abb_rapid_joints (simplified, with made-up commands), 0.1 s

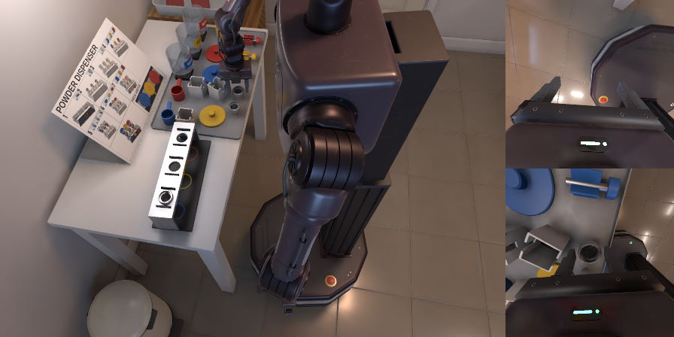R joints 77 87 -128 112 -42 -18 17, 259 -404 797, 0 0 -100, -100 -1 0, 54. L joints 16 25 -121 43 -2 -14 118, 116 273 472, 0 0 -100, 0 -100 0, 110. Torso joints 806. Base. Camera 168 521 1807, 4 -50 -87, -100 2 -6
T_ROB_R: MoveAbsJ [77.0,87.0,-127.8,112.1,-41.7,-17.7,16.8], v10, fine, tool0;
T_ROB_R: g_MoveTo 54.0;
T_ROB_L: MoveAbsJ [16.2,24.9,-120.9,43.1,-1.9,-13.7,118.2], v10, fine, tool0;
T_ROB_L: g_MoveTo 110.0;
Set_torso [805.9];
Set_base [0.0,0.0,0.0];

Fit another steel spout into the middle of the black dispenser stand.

T_ROB_R: MoveAbsJ [77.0,87.0,-127.8,112.1,-41.8,-17.6,16.4], v20, fine, tool0;
T_ROB_R: g_MoveTo 13.9;
Set_base [-0.1,0.1,0.0];
